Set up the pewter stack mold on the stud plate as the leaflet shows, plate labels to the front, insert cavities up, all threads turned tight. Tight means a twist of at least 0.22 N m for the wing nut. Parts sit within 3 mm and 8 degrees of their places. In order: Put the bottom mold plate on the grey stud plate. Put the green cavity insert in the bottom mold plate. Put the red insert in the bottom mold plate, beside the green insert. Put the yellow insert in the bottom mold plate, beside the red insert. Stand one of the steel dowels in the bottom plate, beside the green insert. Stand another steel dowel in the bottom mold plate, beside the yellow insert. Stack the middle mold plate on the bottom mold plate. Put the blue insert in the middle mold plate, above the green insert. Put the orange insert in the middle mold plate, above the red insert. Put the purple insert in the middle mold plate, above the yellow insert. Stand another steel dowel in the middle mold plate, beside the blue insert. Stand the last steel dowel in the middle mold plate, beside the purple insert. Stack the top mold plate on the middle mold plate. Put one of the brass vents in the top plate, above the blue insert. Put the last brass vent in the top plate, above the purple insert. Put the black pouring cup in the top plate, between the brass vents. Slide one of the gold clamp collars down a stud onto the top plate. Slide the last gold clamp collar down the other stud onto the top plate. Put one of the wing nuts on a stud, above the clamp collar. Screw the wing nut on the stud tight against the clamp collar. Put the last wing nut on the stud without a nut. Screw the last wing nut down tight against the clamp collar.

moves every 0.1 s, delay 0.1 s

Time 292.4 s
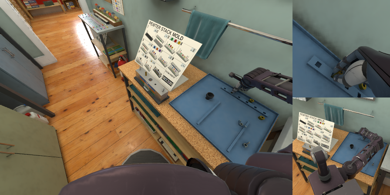C556 R633620341500600500581500559001t512531605i521545606m505545605r492533551l482533546e608553263

R487469500500499500500
R475466500500497500500
R461470501501495500500
R450475501501494500500r500501499
R444478501500494500500
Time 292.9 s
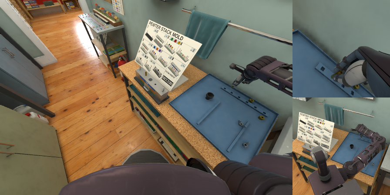C556 R622606341500600501578499563001t512531605i521545606m505545605r492534549l482534544e609550259

R442479501500493500500
R441481502500493500500e495490511
R442482502500493500500e493487515
R441483502500493500500e490486520
R441484501500493501500e488481521
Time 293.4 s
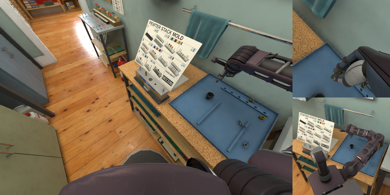C556 R593595342501600502570498572001t512531605i521545606m505545605r492535548l482534544e608545263

R441484501500493500500e484473523
R441484501500493500500e479468525
R441485502500493500500e473465527
R442488501500493500500e471468526
R442494501500493500500e466470527
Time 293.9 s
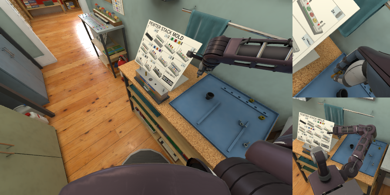C556 R563588344501600503560497580001t512531605i521545606m505545605r492535548l482534544e598532276

R441501501500493500500e463478529
R441509501500493500500e459483530
R442515501500493500500e455488530
R443518501501493500500e454495529
R444519501501493500500e457503527
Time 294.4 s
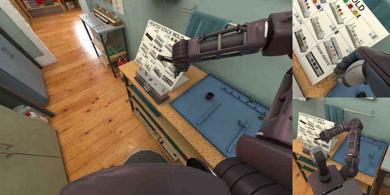C556 R533591344502600503550497586001t513531605i521545606m505545605r492535548l482534544e578520291

R450519501500493500500e462508523
R457518500500494500500
R469515500
R481511499501498500500
R490506499
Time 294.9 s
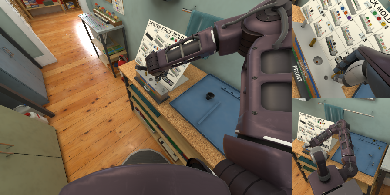C556 R512600345502600503542496591001t513531605i521545606m505545605r492535548l482534544e559524302

R496502499
Rt500508498i498494498l500501500
hold
hold
R499499499500500501500
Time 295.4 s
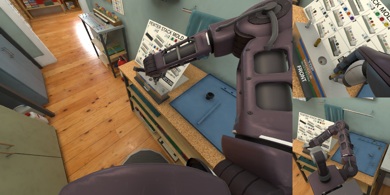C556 R511602345502600504541496591001t512531605i520544606m505545605r492535548l482535544e557525304

hold
R500500499499499501500
R500502499
R499503499
R499503499
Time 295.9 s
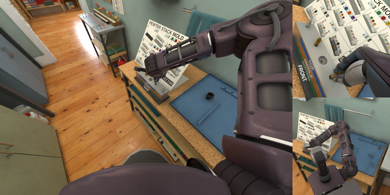C556 R511602345500600503541497591001t512531605i520544606m505545605r492535548l482535544e558526303

R499502499
R499502499
R499503499
R499503500
R499503500
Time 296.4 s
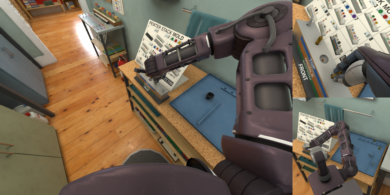C556 R511604345500600503541497591001t512531605i520544606m505545605r492535548l482535544e557527304

R499503499
hold
hold
hold
Rt501505499i499497499m500498499
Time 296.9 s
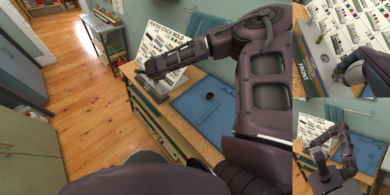C556 R511605345500600503541497591001t512531605i520544606m505545605r492535548l482535544e557528304

Rt499500500i500499500m500499500
Rt500498500i500502500m500502500
Rt500496500i500504500m500504500
Rt500493499i500510499m500508499r500500502l500500501
Rt501495499i500510499m500508499r500499504l500498502
